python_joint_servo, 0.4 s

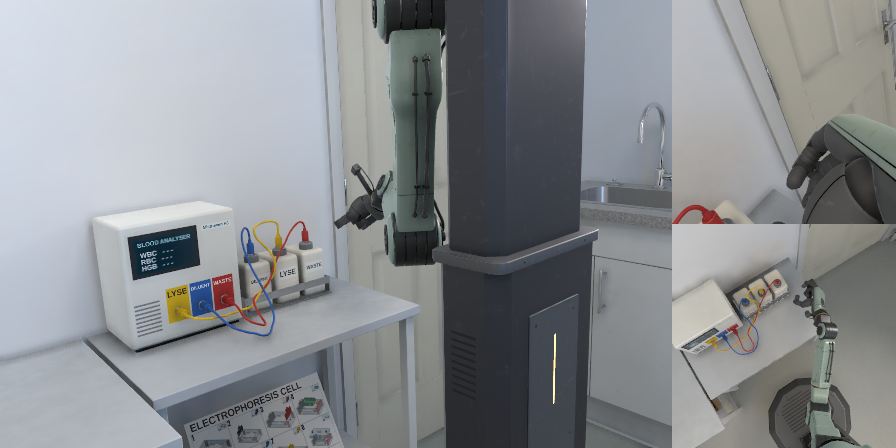R joints 40 5 99 29 -48 35, 628 -283 213, 72 37 -59, 45 -89 0, 22, tips 23 28 128, 22 86 130, 8 53 88, -13 48 78. Torso joints 776. Base. Camera -609 738 550, 76 -62 -21, -64 -77 -5
arm.servo_j([0.693, 0.083, 1.729, 0.498, -0.834, 0.609])
arm.gripper.move(0.022)
arm.move_thumb(0.023, 0.028, 0.128)
arm.move_index(0.022, 0.086, 0.130)
arm.move_middle(0.008, 0.053, 0.088)
arm.move_ring(-0.013, 0.048, 0.078)
torso.move(0.776)
base.move(0.000, 0.000, 0.000)

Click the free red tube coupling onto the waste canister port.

arm.servo_j([0.707, 0.078, 1.738, 0.511, -0.847, 0.595])
arm.gripper.move(0.031)
arm.move_thumb(0.022, 0.021, 0.131)
arm.move_index(0.022, 0.091, 0.132)
arm.move_ring(-0.013, 0.048, 0.079)
